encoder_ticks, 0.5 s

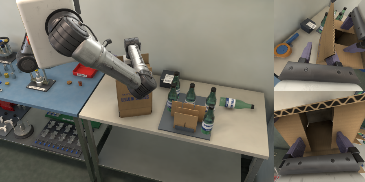R joints 41 6 -80 93 41 -94 2, 370 74 1166, 1 0 -100, 98 -21 1, 94. L joints -36 -2 0 124 23 -29 -27, 319 193 1172, 86 -19 -47, -21 -98 1, 44. Torso joints 759. Base. Camera -27 -1029 2039, 27 71 -66, 93 -37 -3
2516,2118,1142,3103,2516,977,2073,94,1639,2030,2043,3459,2309,1719,1738,44,759,0,0,2048

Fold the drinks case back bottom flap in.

2512,2117,1141,3098,2519,981,2070,94,1660,1993,2076,3621,2268,1533,1775,44,759,0,0,2048
